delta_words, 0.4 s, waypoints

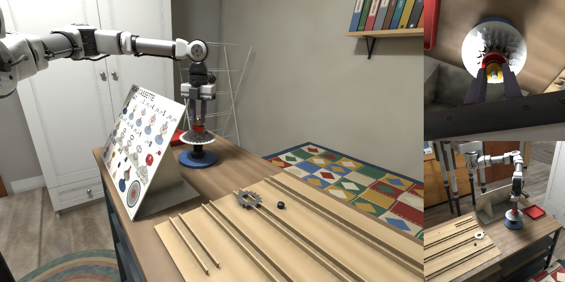R -42 214 729, 0 100 -1, 95 0 -32, 25. Base. Camera 377, 1 38 93, 100 -3 0

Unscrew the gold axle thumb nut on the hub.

R up 1 ccw 48 close 25 B500500500
